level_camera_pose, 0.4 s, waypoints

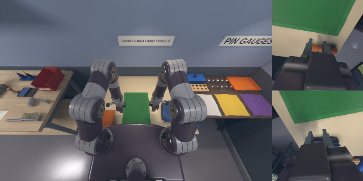R 152 768 323, 0 100 -1, -1 1 100, 35. L -130 770 313, 0 100 1, 0 1 -100, 35. Base. Head 0 56. Camera 1698, 0 83 56, 100 0 0
R538692331500600499499501600035 L467693328500600501500501400035 B500500500 E500500

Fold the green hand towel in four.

R536694370500600500499500600035 L469694369500600501500501400035
